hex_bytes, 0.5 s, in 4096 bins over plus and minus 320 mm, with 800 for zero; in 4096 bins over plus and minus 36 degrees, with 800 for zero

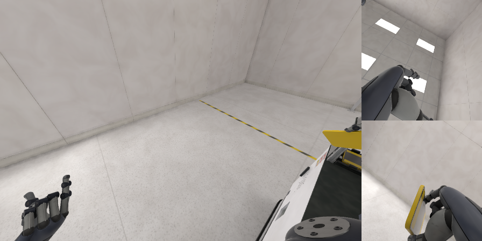R 564 260 274, -47 82 32, -64 -56 52, 47, tips 15 5 124, 15 90 125, 6 45 63, -10 43 56, -22 42 51. L -351 327 162, -39 -55 74, -90 39 -18, 72, tips 15 12 123, 15 -106 123, 6 -44 74, -10 -41 66, -22 -39 59. Base. Head -20 34. Camera 599, 0 56 83, 100 0 0

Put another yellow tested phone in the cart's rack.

8007FF7FD800800800AA68008008008008008008008008008008008008008008008057FB802800800800414800800800800800800800800800800800800800800800AFA7B456F800800
